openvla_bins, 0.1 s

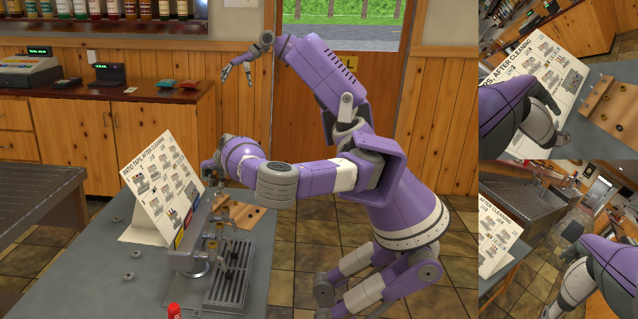R -10 -332 1690, -13 93 34, -99 -12 -4, 96, tips 15 -12 123, 21 106 124, 4 106 125, -13 107 122. L -83 92 1322, -5 89 45, 63 38 -68, 18, tips 15 -24 125, 15 -70 125, 6 -44 74, -10 -40 66. Base. Camera 789, 0 -92 -40

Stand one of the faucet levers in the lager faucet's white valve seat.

128 128 128 128 128 128 255 128 128 128 128 128 128 128 128 128 128 128 128 126 129 138 127 127 126 40 128 128 128 128 129 128 129 128 128 128 128 129 128 128 128
